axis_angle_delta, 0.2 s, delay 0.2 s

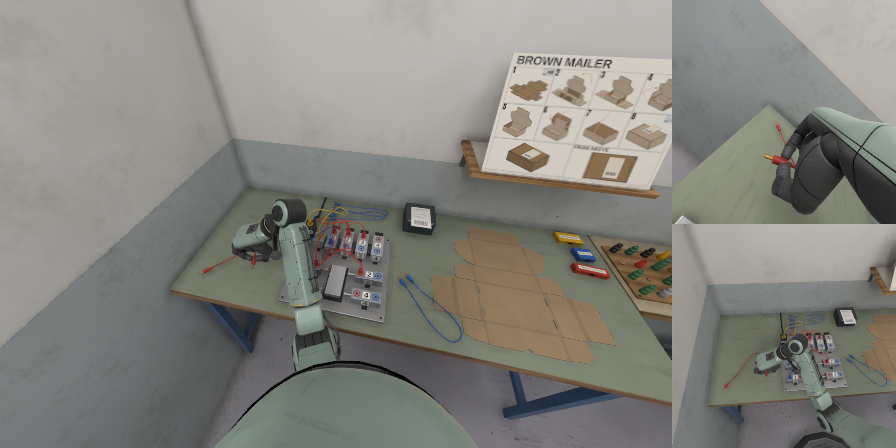R 532 324 123, 5 10 -99, 2 99 10, 0, tips 22 41 128, 25 66 131, 8 54 76, -14 51 68. Base. Head 7 46. Camera 110 9 755, 69 8 -72, 11 -99 0

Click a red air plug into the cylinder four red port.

position: 0.6 -8.6 3.6; rotation: 0.05 -1.00 0.02 11.2; gripper: 0.1; thumb: 0.1 0.7 -0.3; index: 0.1 -0.8 -0.3; middle: 0.0 0.0 0.0; ring: 0.1 0.1 0.0
base: 0.0 0.0 0.0
